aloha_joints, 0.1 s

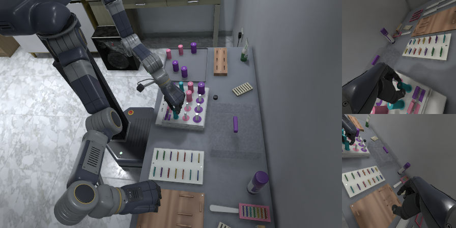R joints 61 60 15 54 26 -112 -83, 372 -632 247, 0 0 -100, 92 40 0, 17, tips 15 24 124, 15 69 126, 6 44 74, -10 40 66, -21 39 60. L joints -52 29 -4 75 -9 -68 17, 398 -215 102, 0 0 -100, -77 64 0, 10, tips 15 -29 124, 16 -63 126, 6 -45 62, -11 -43 56, -22 -42 51. Torso joints 635. Base. Camera 529 -756 881, -15 55 -82, 99 9 -12
[-0.913, 0.502, -0.062, 1.302, -0.149, -1.180, 0.296, 0.10, 0.015, -0.029, 0.124, 0.016, -0.063, 0.126, 0.006, -0.045, 0.062, -0.011, -0.043, 0.056, -0.022, -0.042, 0.051, 1.071, 1.043, 0.262, 0.937, 0.453, -1.958, -1.442, 0.18, 0.015, 0.024, 0.124, 0.015, 0.069, 0.126, 0.006, 0.044, 0.074, -0.010, 0.040, 0.066, -0.021, 0.039, 0.060, 0.635, 0.000, 0.000, 0.000]

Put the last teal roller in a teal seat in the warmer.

[-0.913, 0.502, -0.063, 1.302, -0.149, -1.180, 0.295, 0.14, 0.015, -0.026, 0.124, 0.016, -0.067, 0.126, 0.006, -0.045, 0.062, -0.011, -0.043, 0.055, -0.022, -0.042, 0.051, 1.071, 1.043, 0.262, 0.937, 0.453, -1.958, -1.442, 0.18, 0.015, 0.024, 0.124, 0.015, 0.069, 0.126, 0.006, 0.044, 0.073, -0.010, 0.040, 0.066, -0.021, 0.039, 0.060, 0.635, 0.000, 0.000, 0.000]
